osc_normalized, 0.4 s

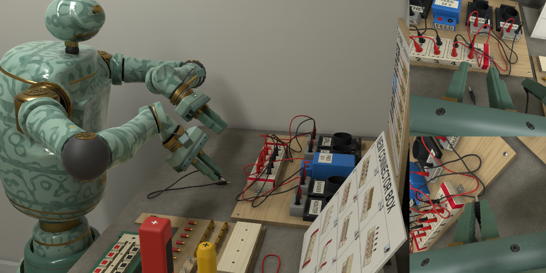R 516 -191 89, 70 7 -71, -49 -68 -55, 9. L 521 -56 167, 78 -22 -59, -27 -96 0, 28. Base. Camera 627 -1372 625, -11 93 -34, 99 10 -3

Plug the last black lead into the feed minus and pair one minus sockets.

[0.010, -0.052, 0.073, 0.580, 0.274, -0.377, 1.00, -0.024, -0.030, -0.205, 0.008, 0.025, 0.339, 0.49, 0.000, 0.000, 0.000]
